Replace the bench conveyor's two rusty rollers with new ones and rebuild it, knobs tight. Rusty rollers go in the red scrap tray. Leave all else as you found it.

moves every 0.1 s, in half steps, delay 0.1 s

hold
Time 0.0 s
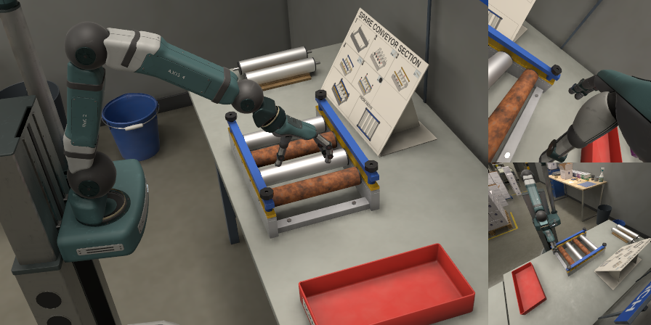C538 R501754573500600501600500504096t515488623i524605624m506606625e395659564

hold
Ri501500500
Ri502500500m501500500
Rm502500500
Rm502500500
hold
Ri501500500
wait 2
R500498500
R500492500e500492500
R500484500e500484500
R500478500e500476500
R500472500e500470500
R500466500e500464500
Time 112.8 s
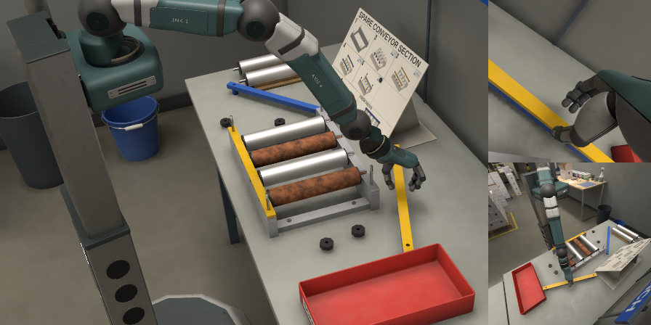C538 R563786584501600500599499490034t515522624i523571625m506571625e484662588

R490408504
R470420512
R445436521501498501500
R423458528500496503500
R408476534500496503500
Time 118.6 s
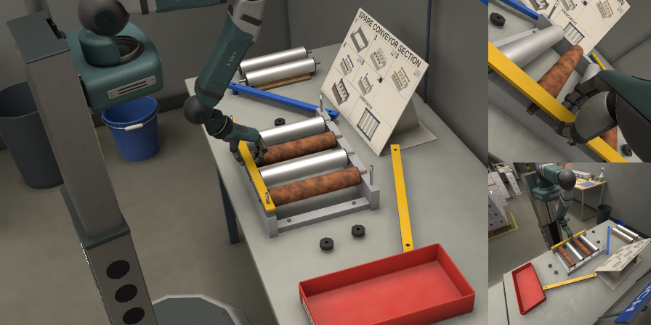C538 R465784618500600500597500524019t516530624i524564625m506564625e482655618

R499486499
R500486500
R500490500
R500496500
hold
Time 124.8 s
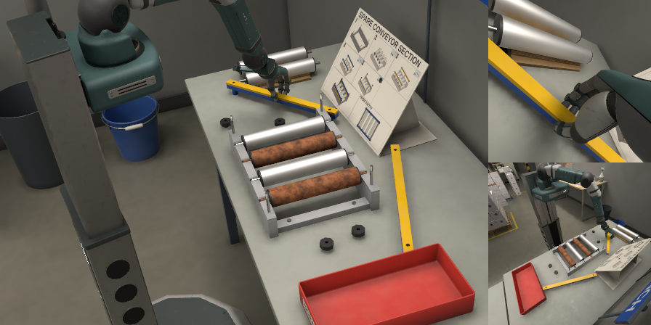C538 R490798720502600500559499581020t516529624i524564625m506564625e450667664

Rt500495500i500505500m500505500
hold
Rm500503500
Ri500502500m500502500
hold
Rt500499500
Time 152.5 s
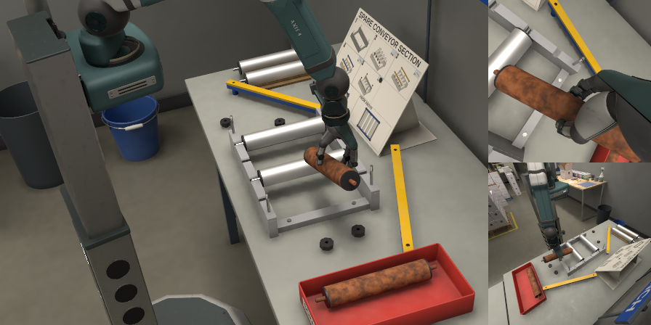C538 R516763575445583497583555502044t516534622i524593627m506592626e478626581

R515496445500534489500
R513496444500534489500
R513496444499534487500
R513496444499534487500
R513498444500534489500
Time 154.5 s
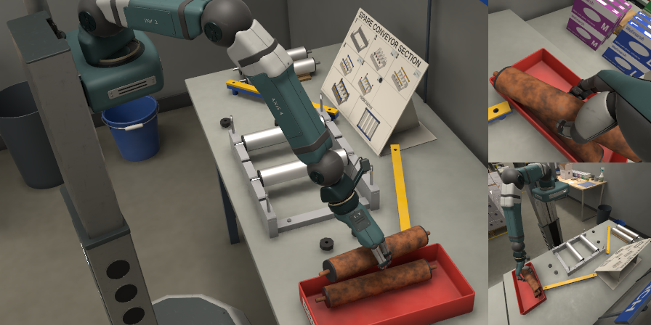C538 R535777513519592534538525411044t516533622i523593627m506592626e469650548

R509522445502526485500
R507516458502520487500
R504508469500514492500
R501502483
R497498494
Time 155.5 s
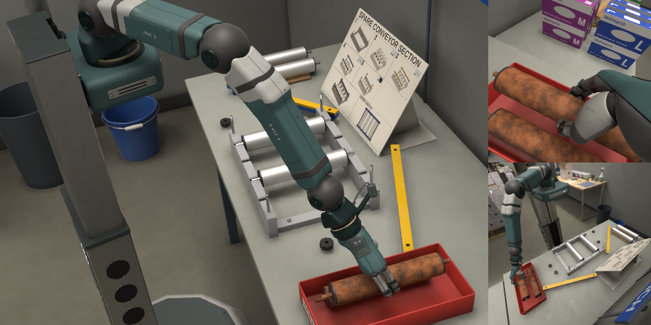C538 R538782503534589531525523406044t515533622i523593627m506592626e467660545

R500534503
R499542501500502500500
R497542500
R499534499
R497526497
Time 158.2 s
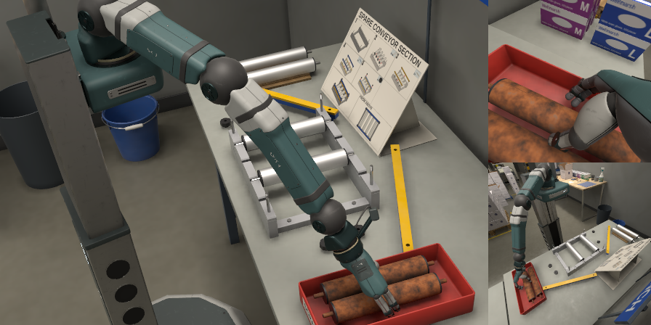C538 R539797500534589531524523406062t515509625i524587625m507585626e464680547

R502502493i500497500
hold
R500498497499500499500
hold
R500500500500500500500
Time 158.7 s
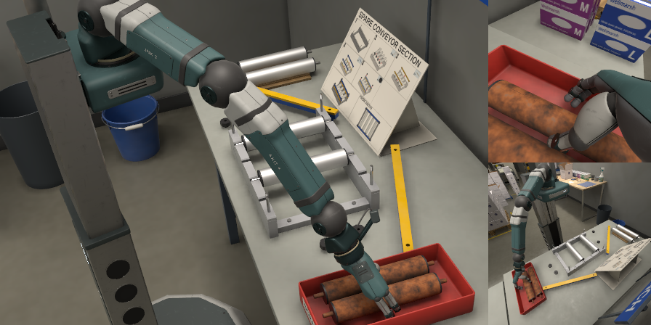C538 R539797499534589530525522406060t515509625i524584625m507584626e463681547

Rm500500499
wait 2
R501494499m499502500
R501484499
R501470499
R500456500
R500446503500498500500t500499500i500501500m501500500
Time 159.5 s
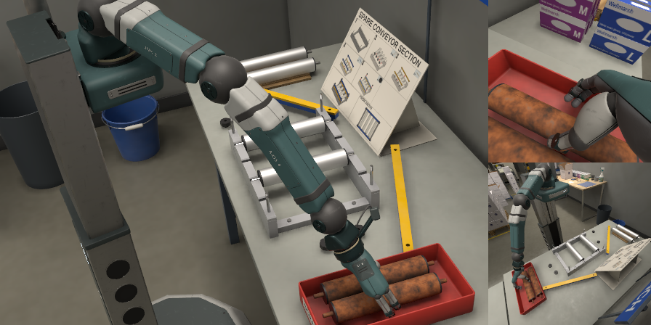C538 R539793499534589530525522406060t515509625i524584625m506585625e465673545

R497444508499496501500
R489454524497490503500t500496500i500504500m500503500
R481470545494482505500
R474480563490476507500t500493500i500507500m500507501
R469484575488470508500
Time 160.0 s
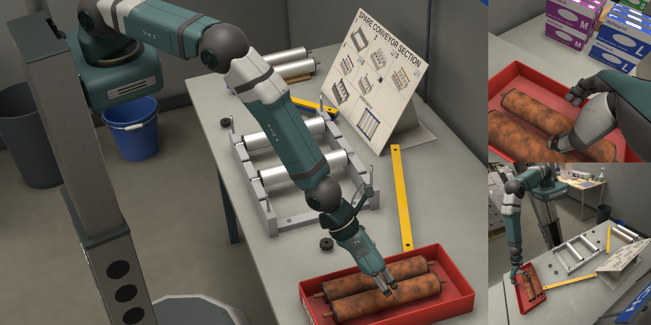C538 R535781505529591529533519408067t515506625i524588626m506587625e468655546

R466484581487468509500t500492500i500508500m500508500
R466484584486466508500
R466486584486466508500t500493500i500507500m500507500
R467486582487466509500
R469486581488466508500t500495500i500504500m500505500
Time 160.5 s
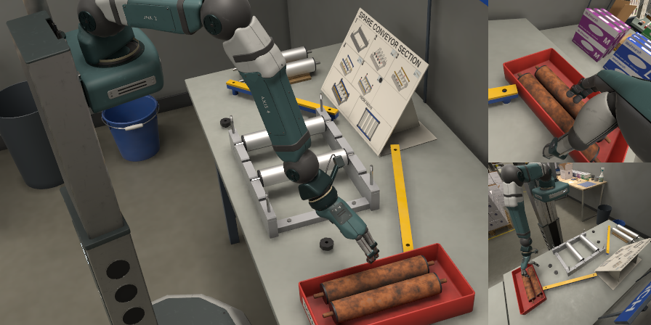C538 R525777527515596523559510420087t515496625i524598626m506598626e471641553

R469486581487466507500i500502500
R467486579487466507500t500497500i500503500m500504500
R469486578487466507500
R469486578487466507500t500498500i500502500
R469486575488466505500
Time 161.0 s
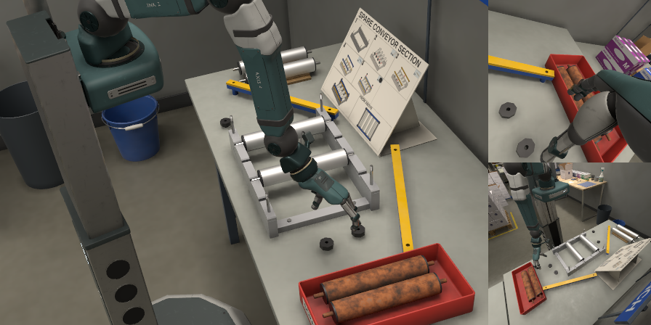C538 R515773547503599512582505442096t515491624i524603625m506603626e473632562

R469488575487466504500t500499500i500501500m500501500
R469488572487466504500
R471488571487466504500t500499499i500502499m500502499
R471488571487466504500t500499500
R469488570487466504500t500498500i500501500
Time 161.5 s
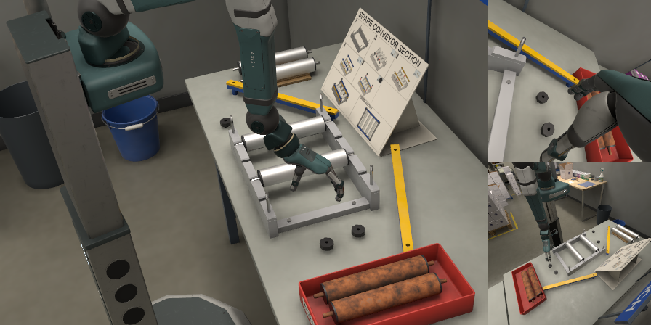C538 R505769565497600499596502471096t515490624i524604625m506605625e476628573

R471488568487466504500m500501500
R471490568489466502500i500501500
R472490567489466502500
R472490564487466501500
R471490563487464501500
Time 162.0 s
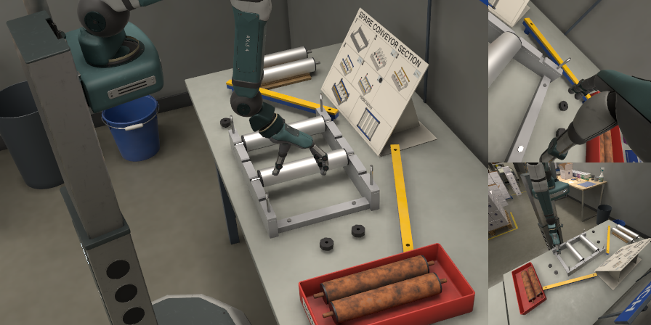C538 R497766582498599486600503504096t515488623i524605624m506606625e478625585

R471490563489464500500
R471490563489466500500
R472490561489466500500
R472490558489466500500
R471492557489466500500
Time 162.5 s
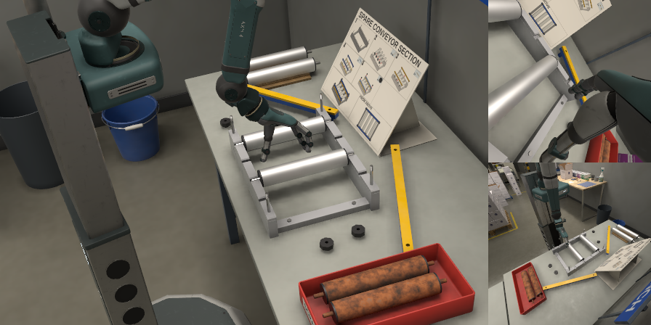C538 R489763598505596474593504536096t515488623i524605624m506606625e478623599

R471492557489464500500
R474490557489464497500
R473490556489466497500
R473492553492466497500
R474492549492468497500
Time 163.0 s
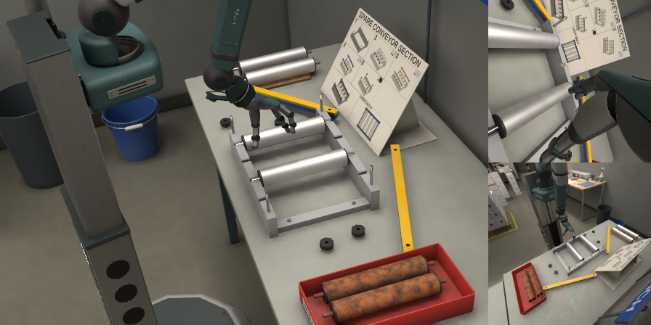C538 R482760612517593467576508564096t515488623i524605624m506606625e476622614

R480494540493474498500
R485496531496482498500
R489498518497488500500
hold
R500500503
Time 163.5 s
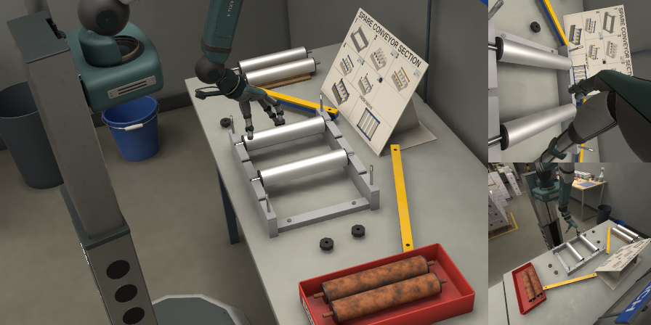C538 R478759620525591466563511577096t515488623i524605624m506606625e473622622

hold
hold
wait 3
R501500501
hold
hold
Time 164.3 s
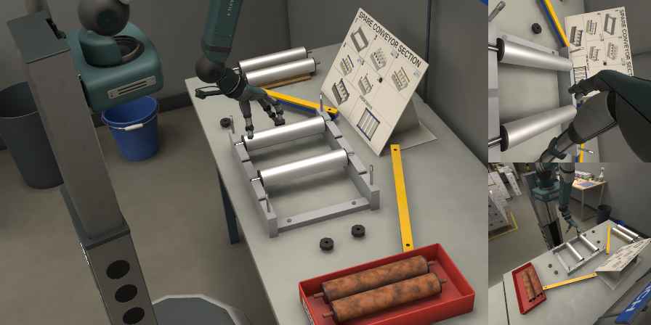C538 R478759621525591467563511577096t515488623i524605624m506606625e473622622

hold
B503500500
B513500500
B527500500
R506502500500500500500 B541500500
R507504502 B551500500
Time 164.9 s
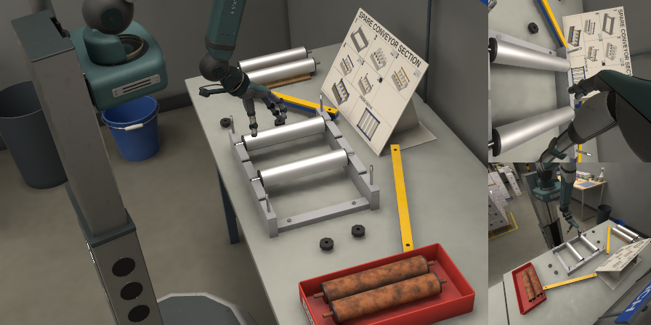C538 R485759624525591467563510577096t515488623i524605624m506606625e483622626

B557500501
B559500501
B559500501
B555500500
B547500500
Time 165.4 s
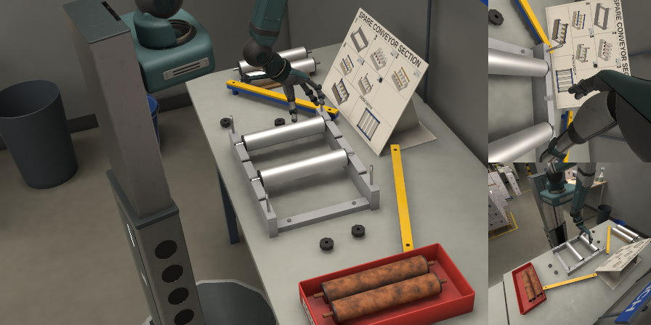C538 R514759638525591467563511577096t515488623i524605624m506606625e511622640

B536500500
B522500500
hold
hold
hold
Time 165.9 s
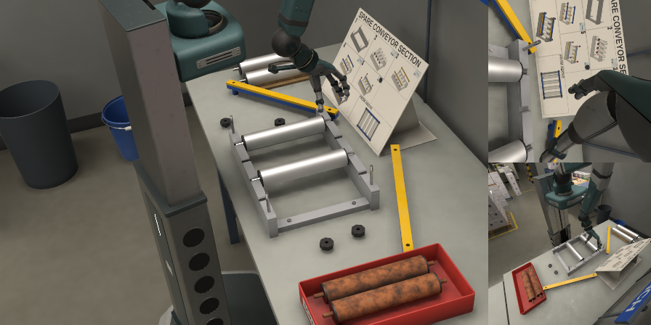C538 R526759644525591467563511577096t515488623i524605624m506606625e521622645

hold
hold
hold
hold
R494502514500494500500
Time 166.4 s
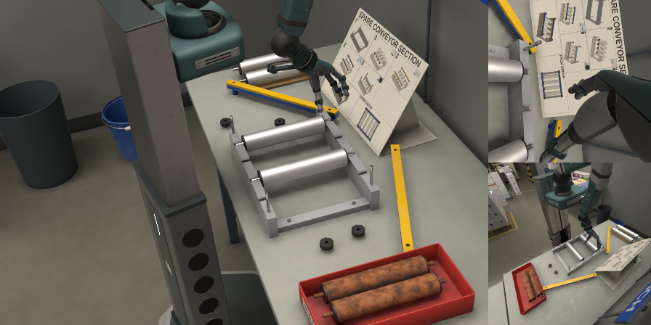C538 R526759644525591467563511577096t515488623i524605624m506606625e521622645

R492506532500488500500
R487510553500482500500
R479512571500476500500
R473514585500470500500
R471516595500468500500
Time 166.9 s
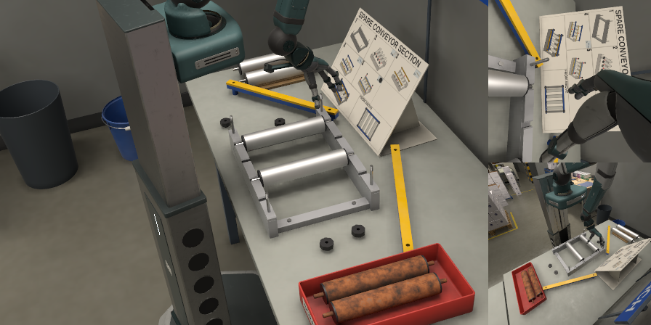C538 R522762657531591471550511586096t515488623i524605624m506606625e515625659

R470518599500468500500
R469518602501470501500
R468518601501472501500
R468516601500472500500
R468516601501472499500
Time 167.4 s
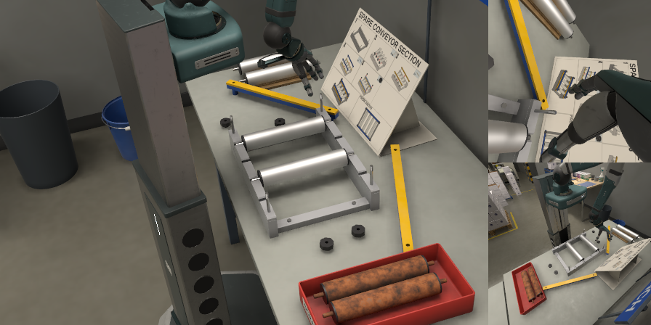C538 R515767683537591481523511597096t515488623i524605624m506606625e502627678

R468516601503474500500
R470518599501478501500
R470518599501478501500
R468516601500480500500
R468516601500480500500
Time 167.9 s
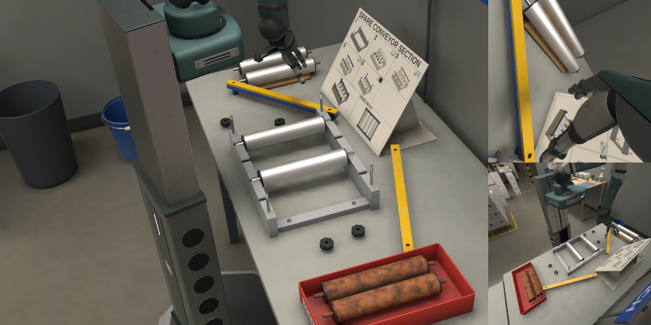C538 R507771710541591490500511599096t515488623i524605624m506606625e489631690

R468516598500482500500
R470516599501484501500
R470516599501486501500
R468516598500486500500
R468516598501486499500
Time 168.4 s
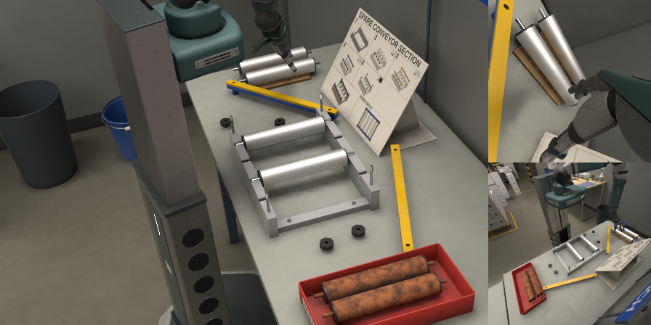C538 R500776737542591496485511598096t515488623i524605624m506606625e478638697

R471516592503488500500
R476522574500490500500
R481528553500494500500
R488532531503496500500
R492530512
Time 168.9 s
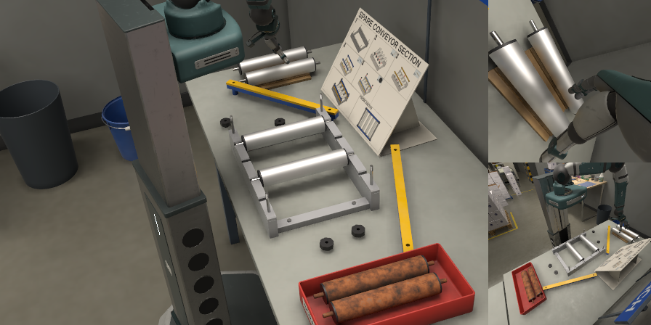C538 R494782757542591500476511596096t515488623i524605624m506606625e472649701

R496518504
hold
R500500500500500500500
hold
hold
R499514499
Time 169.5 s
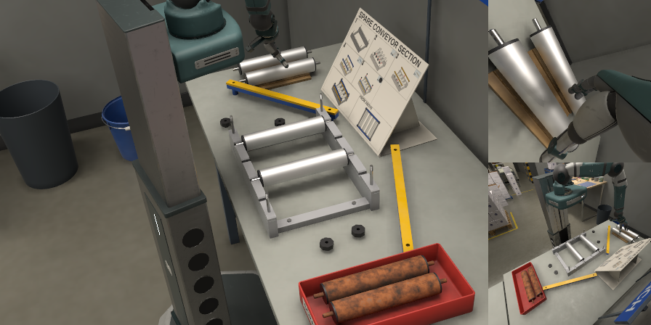C538 R494786758542591500475511596096t515488623i524605624m506606625e472651701

R496530498
R496544498
R497548500
R499542499
R499532499
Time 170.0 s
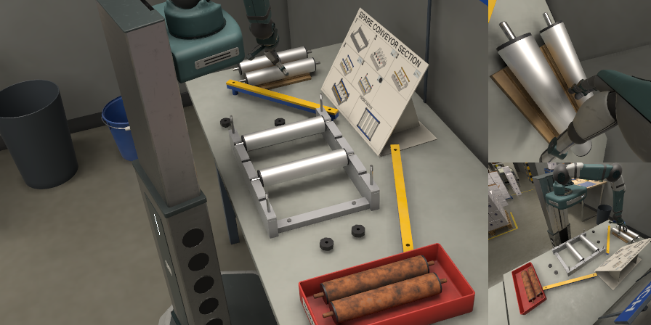C538 R493796758542591500475511596096t515488623i524605624m506606625e472662701

R500524497
R500520492
hold
hold
hold
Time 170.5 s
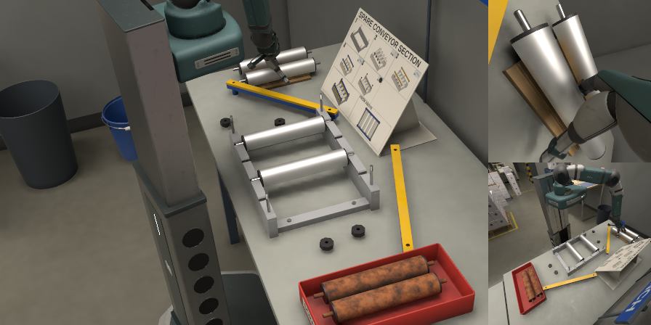C538 R493801757542591500475511596096t515488623i524606624m506606625e472666700

Rt500514501m500488500
hold
Rt500513501m500488500
Rm500500501
Rt500503499m500501500
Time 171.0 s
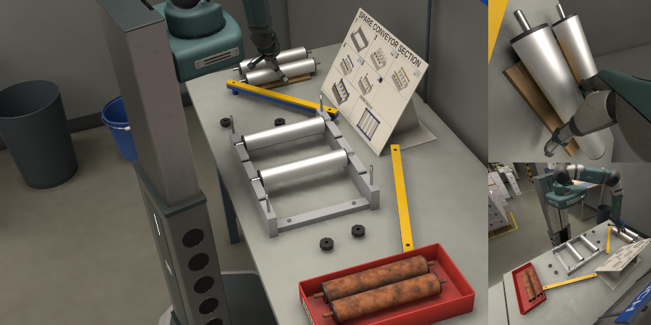C538 R493801757542591500475511596082t515504626i524606624m506597625e472666700

Rt500501498
Rt500508499
Rt500511500
Rt500511500
Rt500511500
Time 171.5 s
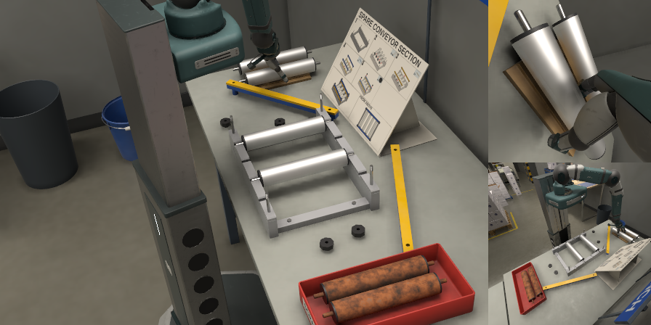C538 R493801757542591500475511596074t515513624i524606624m506599625e472666700

Rt500510500
Rt500504499i499496501m500495500
Rt501512497i499490503m500490500
Rt502522494i499484504m500484500
Rt502523493i499485503m500483499
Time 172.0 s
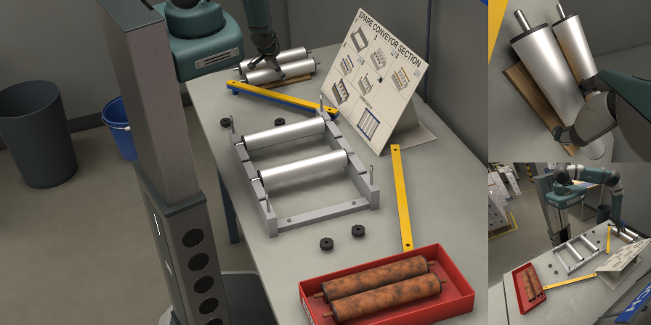C538 R493801757542591500475511596052t516530622i523599626m506593625e472666700

Rt502521493i499484502m500482498
Rt502519493i500485500m500482497
R500500497t502520493m499481497
Rt502521492m499481497
hold
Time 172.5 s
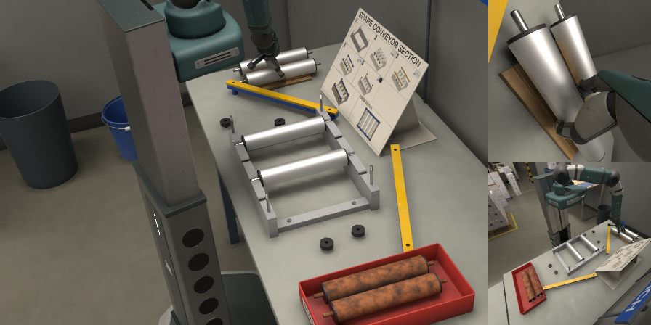C538 R493801757542591501475511596044t517532622i523591627m506590625e472666700

R501500499i500490500
R500500500
R500500500
R500500503
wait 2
R501494501t501523491
R501480501
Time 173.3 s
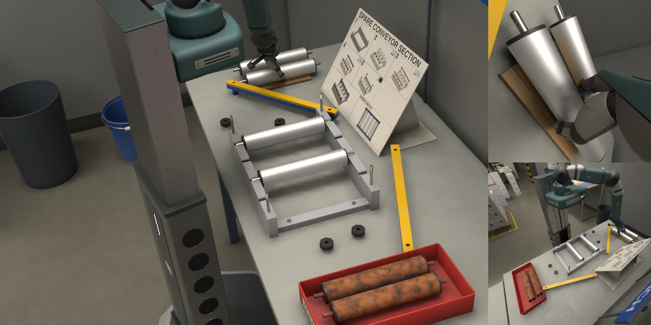C538 R493801758542591500475511596043t517532622i523589626m506590625e472666700

R501460501t501525490i500490500m500480497
R501440501
R500432500
R500442500
R500462500
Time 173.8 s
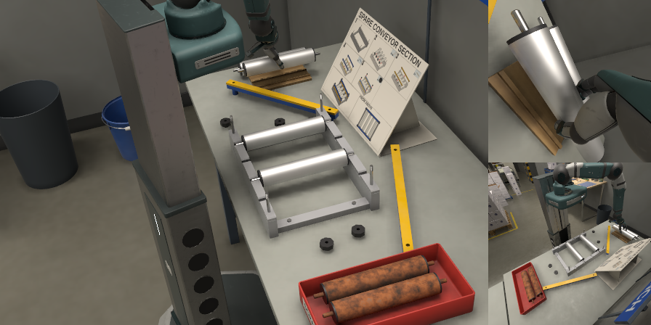C538 R493788758542591501475511596042t517531622i523588626m506589625e472653701

hold
R500494500
hold
hold
R500488492500506503500
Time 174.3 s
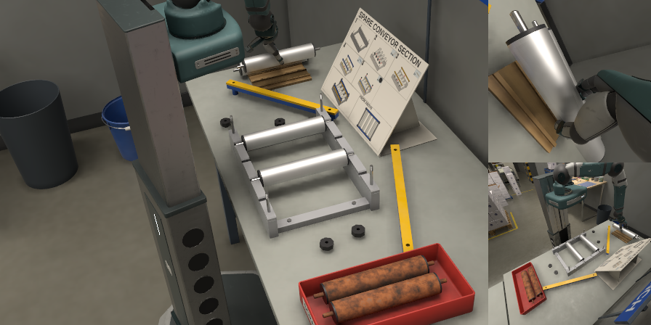C538 R493786758542591500475511596042t517531622i524588626m506589625e472651701

R501478480498510507500
R500466467497516511500
R500456456495522515500
R503450448492528518500
R505448444491530519500
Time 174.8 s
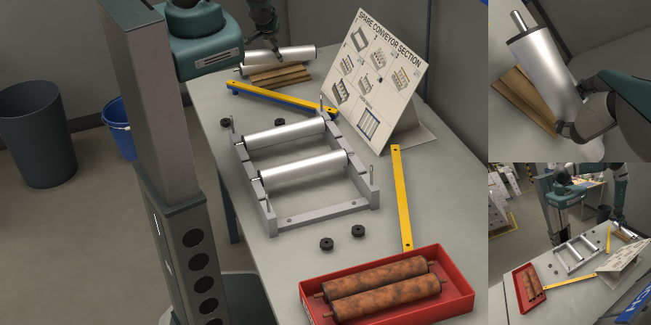C538 R493777748530595490491513599042t517531622i524588626m506589625e474639699

R505448444491530519500
R505448444492532518500
R505452444492532518500
R505456444491532517500
R505462444491532517500t500526490i500492500
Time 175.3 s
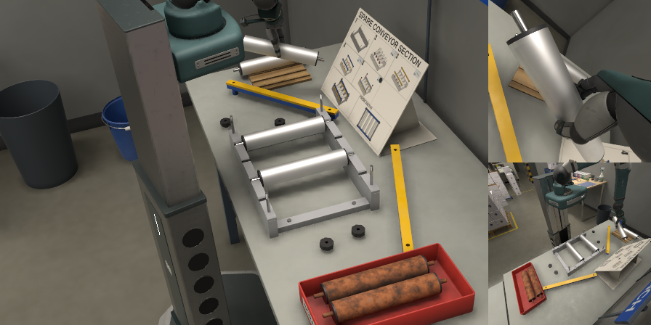C538 R493765732509597477517521596042t517531622i523588626m506589625e477623692

R506468445491532517500
R506472445492532515500
R505474446492532515500
R506478445491534514500
R506482445491534514500
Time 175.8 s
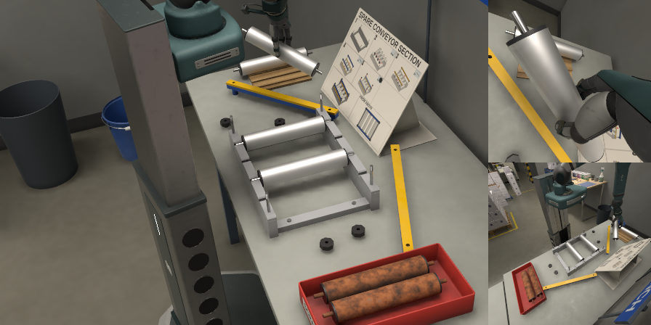C538 R494758717486594470542533585042t516532623i524588626m506590625e481614686

R506486448492532512500
R506490448492532512500
R505492446492534512500
R505494446491534511500
R506494448493534510500
